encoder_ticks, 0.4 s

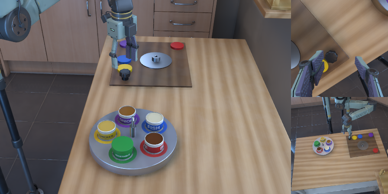R joints -57 97 74 129 -106 -98 -24, 578 -56 106, 0 -1 -100, -78 -63 0, 67. Torso joints 619. Camera 478 -1016 659, 15 79 -59, 98 -17 1
1404,3154,2886,3516,842,938,1780,67,619

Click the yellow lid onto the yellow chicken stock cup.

1261,3133,2934,3513,889,955,2052,67,617
